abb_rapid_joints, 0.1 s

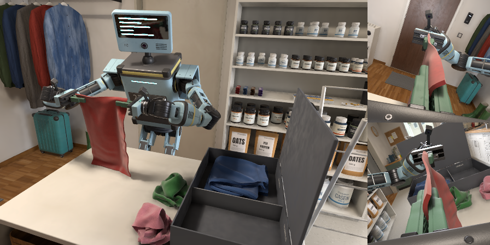R joints 79 40 -41 88 -42 61 -55, 551 -111 1158, 1 100 0, 99 -1 -14, 3. L joints 84 38 -48 87 -38 56 -57, 555 83 1167, 0 -100 2, -99 0 16, 3. Torso joints 444. Base. Camera 1453 667 1467, -90 -28 -35, -31 95 4
T_ROB_R: MoveAbsJ [79.3,39.5,-41.2,88.0,-42.1,60.5,-55.4], vmax, fine, tool0;
T_ROB_R: g_MoveTo 2.9;
T_ROB_L: MoveAbsJ [84.0,38.4,-48.2,87.2,-37.8,56.0,-56.7], vmax, fine, tool0;
T_ROB_L: g_MoveTo 2.9;
Set_torso [444.2];
Set_base [0.0,0.0,0.0];

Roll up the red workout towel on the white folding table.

T_ROB_R: MoveAbsJ [81.7,39.9,-43.1,86.9,-40.3,60.3,-46.1], vmax, fine, tool0;
T_ROB_R: g_MoveTo 0.0;
T_ROB_L: MoveAbsJ [86.6,38.4,-50.1,85.7,-35.8,56.3,-47.7], vmax, fine, tool0;
T_ROB_L: g_MoveTo 0.2;
Set_base [0.0,-0.1,0.0];
